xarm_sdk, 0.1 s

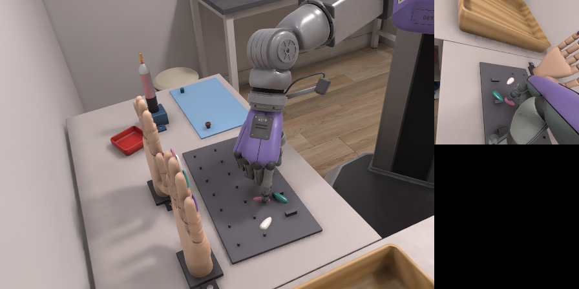R 667 -193 827, -17 -3 -99, 97 17 -17, 43, tips 15 5 121, 15 89 121, 6 36 87, -9 31 79, -19 33 70. Base. Camera 1126 35 1312, -64 -47 -61, -52 85 -11
arm.set_servo_cartesian([667.1, -193.0, 826.8, -170.3, 0.2, 99.9])
arm.set_gripper_position(389)
arm.move_thumb(15.4, 5.3, 120.8)
arm.move_index(15.0, 89.4, 121.2)
arm.move_middle(6.0, 36.4, 86.8)
arm.move_ring(-9.2, 31.0, 78.7)
arm.move_little(-18.6, 32.5, 70.2)
base.move(0.0, 0.0, 0.0)

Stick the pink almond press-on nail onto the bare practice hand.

arm.set_servo_cartesian([667.7, -193.2, 828.7, -170.3, -0.1, 100.2])
arm.set_gripper_position(385)
arm.move_thumb(15.3, 6.7, 118.8)
arm.move_index(15.0, 88.4, 118.7)
arm.move_middle(5.9, 36.8, 86.6)
arm.move_ring(-9.2, 30.9, 78.3)
arm.move_little(-18.1, 32.8, 71.1)
base.move(0.1, -0.1, 0.0)
